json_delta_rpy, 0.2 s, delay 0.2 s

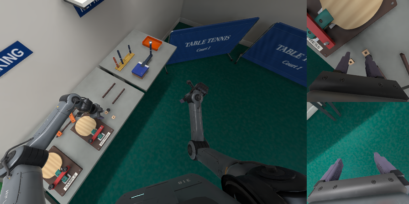R 473 -355 95, 17 9 -98, 37 -93 -2, 94. L 506 332 79, -1 -1 -100, 100 -2 -1, 47. Base. Camera 214 -14 863, 35 -9 -93, -24 -97 0

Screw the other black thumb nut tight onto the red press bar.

{"left": {"position": {"x": 15.9, "y": -9.4, "z": -7.3}, "rotation": {"roll": -0.2, "pitch": -0.4, "yaw": 6.9}}}
